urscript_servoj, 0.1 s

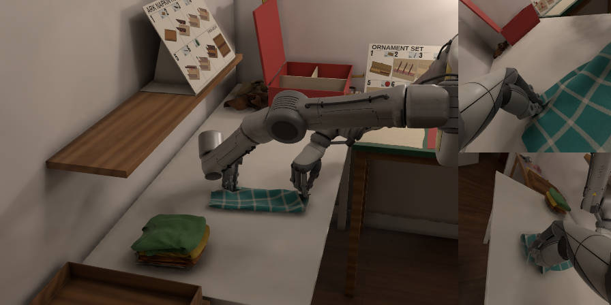R joints 31 35 -59 124 34 -65 18, 485 -14 42, 1 3 -100, 48 87 3, 0, tips 21 61 127, 27 65 137, 6 49 130, -11 53 132. L joints 83 16 -141 41 25 44 72, 736 -1 18, 0 -3 -100, -7 100 -3, 0, tips 17 -39 135, 25 -53 135, 7 -52 136, -11 -51 132. Torso joints 740. Base. Camera 125 1362 888, 37 -82 -45, -92 -39 -4
servoj([0.5397, 0.6179, -1.0242, 2.1673, 0.5978, -1.1384, 0.3136]) # right
rq_move(255) # right
set_thumb([0.021, 0.061, 0.127]) # right
set_index([0.027, 0.065, 0.137]) # right
set_middle([0.006, 0.049, 0.130]) # right
set_ring([-0.011, 0.053, 0.132]) # right
servoj([1.4501, 0.2810, -2.4593, 0.7093, 0.4346, 0.7761, 1.2515]) # left
rq_move(255) # left
set_thumb([0.017, -0.039, 0.135]) # left
set_index([0.025, -0.053, 0.135]) # left
set_middle([0.007, -0.052, 0.136]) # left
set_ring([-0.011, -0.051, 0.132]) # left
set_torso([0.740])
set_base([0.000, 0.000, 0.0000])

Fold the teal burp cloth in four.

servoj([0.5411, 0.6190, -1.0234, 2.1719, 0.5987, -1.1420, 0.3157]) # right
set_thumb([0.022, 0.080, 0.115]) # right
set_index([0.021, 0.035, 0.124]) # right
set_middle([0.006, 0.047, 0.130]) # right
servoj([1.4602, 0.3046, -2.4109, 0.7358, 0.3722, 0.7650, 1.2781]) # left
rq_move(254) # left
set_thumb([0.022, -0.084, 0.111]) # left
set_index([0.018, -0.028, 0.122]) # left
set_middle([0.005, -0.039, 0.128]) # left
set_torso([0.738])
set_base([0.000, 0.000, 0.0001])
